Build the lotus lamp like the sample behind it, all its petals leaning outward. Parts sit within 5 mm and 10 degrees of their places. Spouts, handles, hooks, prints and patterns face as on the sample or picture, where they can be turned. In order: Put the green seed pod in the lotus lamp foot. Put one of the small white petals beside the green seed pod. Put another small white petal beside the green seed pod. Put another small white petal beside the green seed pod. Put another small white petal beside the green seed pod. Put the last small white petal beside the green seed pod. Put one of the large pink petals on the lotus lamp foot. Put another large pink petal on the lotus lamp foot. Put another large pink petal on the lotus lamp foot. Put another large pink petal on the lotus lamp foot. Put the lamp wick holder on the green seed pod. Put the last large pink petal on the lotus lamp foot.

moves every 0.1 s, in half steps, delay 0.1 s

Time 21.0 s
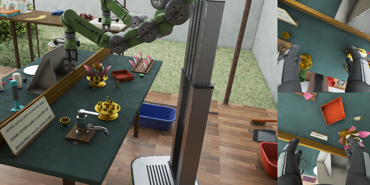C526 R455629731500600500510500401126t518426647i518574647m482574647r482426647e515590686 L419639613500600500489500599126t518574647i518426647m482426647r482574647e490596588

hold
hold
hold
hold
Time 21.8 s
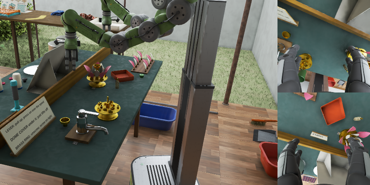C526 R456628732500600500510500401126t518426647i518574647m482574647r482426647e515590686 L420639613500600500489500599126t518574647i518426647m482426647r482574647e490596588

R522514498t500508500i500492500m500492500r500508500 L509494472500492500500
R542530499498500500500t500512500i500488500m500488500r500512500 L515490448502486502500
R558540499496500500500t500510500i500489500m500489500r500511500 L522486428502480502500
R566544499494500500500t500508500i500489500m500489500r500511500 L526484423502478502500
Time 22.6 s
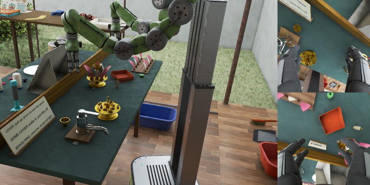C526 R473640732499600496510496401092t518444647i518552647m482552647r482448647e526599682 L425635593498600501469499595126t518574647i518426647m482426647r482574647e496601577

R598564500496500500500t500508500i500489500m500489500r500511500 L534478391500468504500
R602562496t500509500i500489500m500489500r500511500 L537478387500466504500
R600560490t500509500i500488500m500488500r500512500 L539478387500466502500
R600560484502500498500t500509500i500488500m500488500r500512500 L539480387500466502500
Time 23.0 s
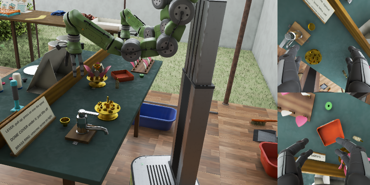C526 R491653732498600493509493401070t518453647i518539647m482539647r482461647e537606675 L431631573496600501449497586126t518574647i518426647m482426647r482574647e504600567

R599560478504500498500t500509500i500494500m500494500r500506500 L539482389498466502500
R599558474508500498500t500512499i500494499m500494499r500506499 L540484391498466502500
R591554476508502498500t500512499 L540486391498466500500
R579552478508502498500t500505499i500489498m500489498r500511498 L543490389500466500500
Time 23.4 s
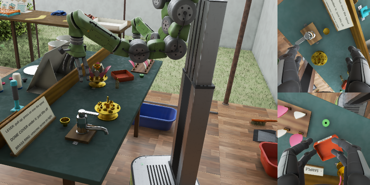C526 R511666727499600495509496401047t518466647i518529647m482529647r482471647e546611662 L438628550494600500429496571126t518574647i518426647m482426647r482574647e512597558

R556546483506500498500t500500501i500499500m500499500r500501500 L543494389500466500500
R534542489504500498500t500502500i500498500m500498500r500502500 L542496391500466498500
R516530496502500498500t500503500i500504501m500504501r500496501 L542498393500466496500
R506522500 L542500393500466496500
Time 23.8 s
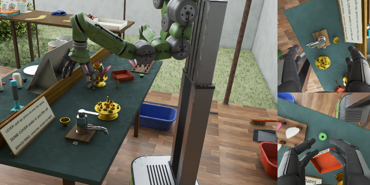C526 R523675724499600500508500400036t518471647i518523646m482523646r482477646e550614652 L446626527494600499414495552126t518574647i518426647m482426647r482574647e516596550

L540502397500468496500
R502504500 L540502401500470494500
L536502413500474494500
R502500500 L530502429500478496500
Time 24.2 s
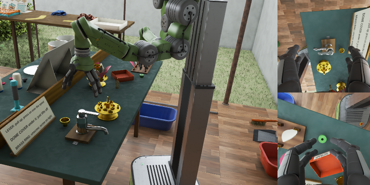C526 R524678724500600500508500400036t518474646i518526647m482526647r482474647e550615651 L454627505498600500405498530126t518574647i518426647m482426647r482574647e517594541

L519502450500484498500
L513500470500490498500
L508498486
hold
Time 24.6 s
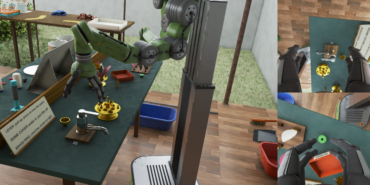C526 R524678723500600500508500400036t518474646i518526647m482526647r482474647e550615651 L458627493500600501402500518126t518574647i518426647m482426647r482574647e517592535

hold
hold
hold
hold
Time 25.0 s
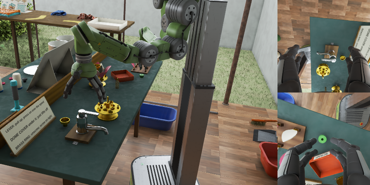C526 R524678723500600500508500400036t518474646i518526647m482526647r482474647e550615651 L459627493500600500402500518126t518574647i518426647m482426647r482574647e517592535

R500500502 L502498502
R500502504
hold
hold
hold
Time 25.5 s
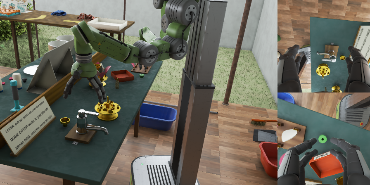C526 R524679724500600500508500400036t518474646i518526647m482526647r482474647e550615652 L458627493500600500402500518126t518574647i518426647m482426647r482574647e517592535

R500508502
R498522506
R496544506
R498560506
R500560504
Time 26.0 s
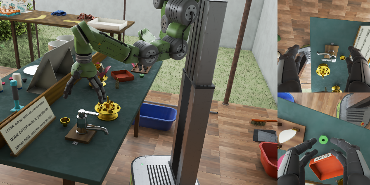C526 R523683725500600500508500400036t518474646i518526647m482526647r482474647e550617653 L459627493500600500402500518126t518574647i518426647m482426647r482574647e517592535

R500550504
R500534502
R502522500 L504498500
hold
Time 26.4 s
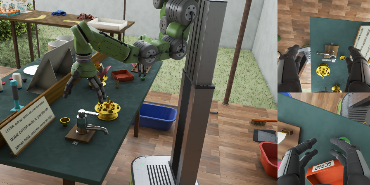C526 R523694725500600500508499400036t518474646i518526647m482526647r482474647e549620654 L458627493500600500402500518126t518574647i518426647m482426647r482574647e517592535

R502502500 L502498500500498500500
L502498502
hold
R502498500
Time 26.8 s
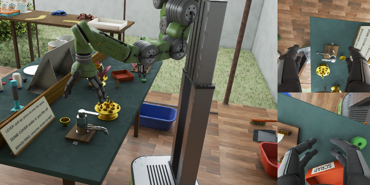C526 R523695725500600500508500400036t518474646i518526647m482526647r482474647e549620654 L459627493500600500402500517126t518574647i518426647m482426647r482574647e517592535

R502490500
R502480500
R504466494
R506458480
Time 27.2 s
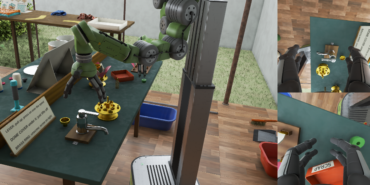C526 R523693725500600500508500400036t518474646i518526647m482526647r482474647e549620653 L459627493500600500402500517126t518574647i518426647m482426647r482574647e517592535

R511460456498500500500
R513466436
R516478424500500500500
R516492420502500502500
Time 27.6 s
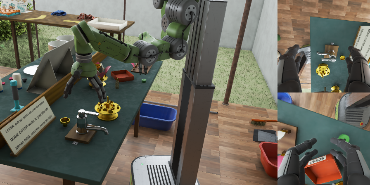C526 R524685717500600500508500400036t518474646i518526647m482526647r482474647e553616646 L459627493500600500402500517126t518574647i518426647m482426647r482574647e517592535

R514508432
R511522452500500500500
R507536474
R502544490
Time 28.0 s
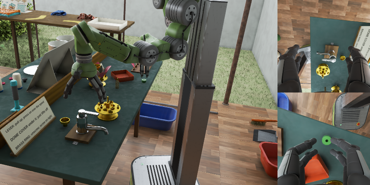C526 R526686703500600501508501400036t518474646i518526647m482526647r482474647e560613634 L459627493500600500402500517126t518574647i518426647m482426647r482574647e517592535

R500538500498500500500
R502528502
R502518502
R504514500
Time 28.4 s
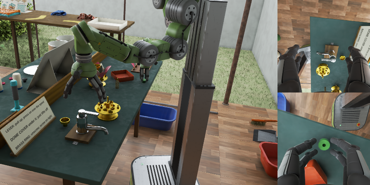C526 R526693702500600500508500400036t518474646i518526647m482526647r482474647e560615634 L459627493500600500402500517126t518574647i518426647m482426647r482574647e517592535

R502508500
hold
hold
hold
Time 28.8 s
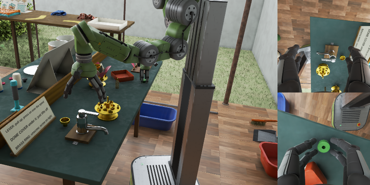C526 R527695701500600500508500400036t518474646i518526647m482526647r482474647e560615634 L459627493500600500402500517126t518574647i518426647m482426647r482574647e517592535

R502500502t500505500i500494500m500494500r500506500
R502502502t500511500i500489500m500489500r500511500
Rt500511500i500488500m500488500r500512500e500508498
R502502500t500501500i500497499m500497499r500503499
R502502500t500505498i500491497m500491497r500509497
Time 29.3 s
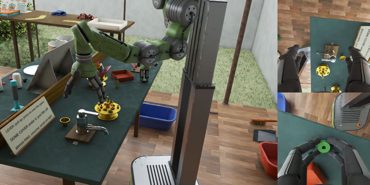C526 R527696701500600500508500400016t518484646i518516647m482516647r482484647e560616634 L459627493500600500402500517126t518574647i518426647m482426647r482574647e517592535

R502502502t500504500i500496500m500496500r500504500
R502504502t500504499i500494499m500494499r500506499
R502502502t500507497i500488495m500489495r500511495
R502492500t500511495i500482491m500482491r500518491
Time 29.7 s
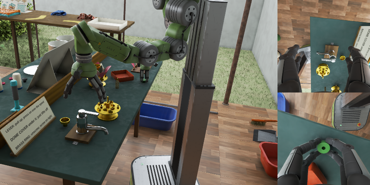C526 R527696701500600500508500400011t519486646i518513646m482512646r482488646e560617634 L459627493500600500402500517126t518574647i518426647m482426647r482574647e517592535

R498478502m500484492r500517492
R484458502492500504500i500484493m500486494r500515493
R468446501484500506500m500488495
R446438501474500509500
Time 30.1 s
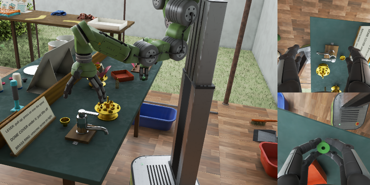C526 R524690701498600497508497400008t519487645i518511645m482509644r482490645e560616634 L459627493500600500402500517126t518574647i518426647m482426647r482574647e517592535

R430440500466500511500
R416444500462500511500
R410448498462500511500
R404450496462500513500
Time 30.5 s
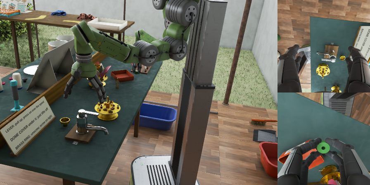C526 R509678700491596475509476403008t519487645i518511645m482510644r482490645e554616647 L459627493500600500402500517126t518574647i518426647m482426647r482574647e517592535

R402450494464500513500
R400450486470500509500
R401452474478500506500
R403454460
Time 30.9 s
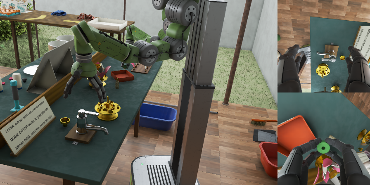C526 R489668698485588454512456411008t519487645i518511645m482510644r482490645e545615663 L459627493500600500402500517126t518574647i518426647m482426647r482574647e517592535

R409456448500500500500
R417460434514500494500
R428466426524500491500
R442472425532500489500
